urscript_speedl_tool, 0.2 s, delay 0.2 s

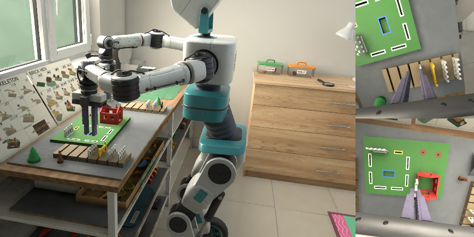R -322 467 1560, 1 100 1, 22 -1 98, 5. L -331 532 1260, -1 100 0, 96 0 -27, 24. Base. Camera 641, 2 34 94, 100 -5 0

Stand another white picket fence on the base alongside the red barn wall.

speedl(in_tool([-0.002, 0.004, -0.001, 0.00, 0.00, 0.00]), a=5) # right
rq_move(255) # right
speedl(in_tool([0.003, -0.002, 0.001, 0.00, 0.00, 0.00]), a=5) # left
rq_move(207) # left
set_base([0.000, 0.000, 0.06])
